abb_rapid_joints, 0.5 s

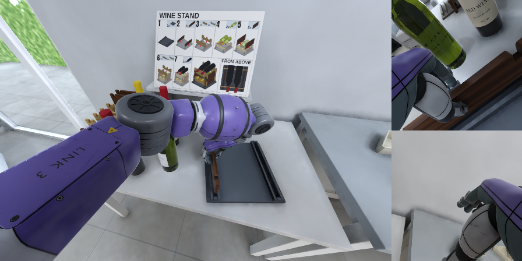R joints 118 102 -56 136 -119 90 -119, 387 -441 395, 32 -22 -92, 76 -52 39, 96, tips 15 -12 123, 21 106 124, 4 106 125, -13 107 122. L joints 111 -13 -103 62 80 -112 158, 476 -67 89, -5 0 -100, -9 -100 0, 7, tips 16 -36 124, 21 -59 125, 4 -58 125, -12 -56 121. Torso joints 425. Base. Head 0 43. Camera 171 0 512, 73 0 -68, 0 -100 0
T_ROB_R: MoveAbsJ [118.4,101.9,-55.6,136.2,-118.7,90.0,-118.7], vmax, fine, tool0;
T_ROB_R: g_MoveTo 96.0;
T_ROB_R: Set_thumb [15.0,-12.0,123.1];
T_ROB_R: Set_index [21.1,105.6,124.2];
T_ROB_R: Set_middle [4.0,106.3,125.3];
T_ROB_R: Set_ring [-12.5,106.7,121.6];
T_ROB_L: MoveAbsJ [110.7,-13.2,-103.5,61.6,80.3,-112.0,158.2], vmax, fine, tool0;
T_ROB_L: g_MoveTo 6.8;
T_ROB_L: Set_thumb [16.1,-36.5,124.5];
T_ROB_L: Set_index [21.4,-58.8,125.4];
T_ROB_L: Set_middle [3.6,-57.7,125.3];
T_ROB_L: Set_ring [-12.4,-56.4,121.3];
Set_torso [425.2];
Set_base [0.0,0.0,0.0];
Set_head [0.1,43.1];

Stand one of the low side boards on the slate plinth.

T_ROB_L: MoveAbsJ [108.5,-14.7,-105.1,59.1,78.6,-110.8,157.3], vmax, fine, tool0;
T_ROB_L: g_MoveTo 0.0;
T_ROB_L: Set_thumb [17.1,-54.5,118.3];
T_ROB_L: Set_index [20.6,-48.0,121.4];
T_ROB_L: Set_middle [3.8,-52.3,123.2];
T_ROB_L: Set_ring [-11.7,-54.2,120.1];
Set_base [-0.1,0.1,0.0];
